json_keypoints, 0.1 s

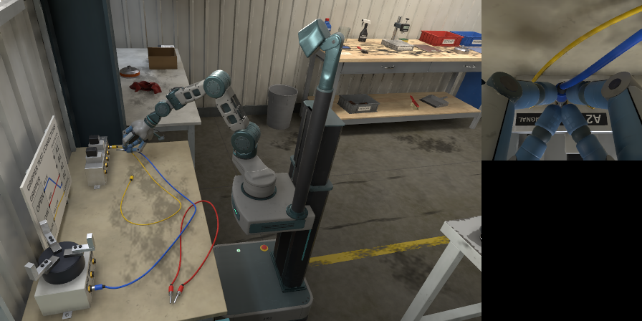R 631 -304 76, 69 5 -72, 46 74 49, 10, tips 0 -19 156, 19 0 156, 0 10 152, -11 0 152. Base. Camera 416 1074 928, -20 -80 -56, -98 19 7
{"arm": {"points": [548.4, -310.8, 163.2, 624.1, -315.6, 69.0, 638.1, -293.2, 84.0], "thumb": [0.0, -19.0, 156.0], "index": [19.2, 0.0, 155.9], "middle": [0.0, 10.3, 152.4], "ring": [-11.0, 0.0, 152.2]}, "base": [0.0, 0.0, 0.000]}

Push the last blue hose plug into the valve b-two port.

{"arm": {"points": [568.0, -308.7, 153.6, 646.6, -311.2, 62.5, 656.0, -296.5, 72.3], "thumb": [0.0, -6.0, 150.0], "index": [-1.8, 0.0, 144.9], "middle": [0.0, -0.7, 145.4], "ring": [0.0, 0.0, 146.2]}, "base": [0.0, 0.0, 0.001]}
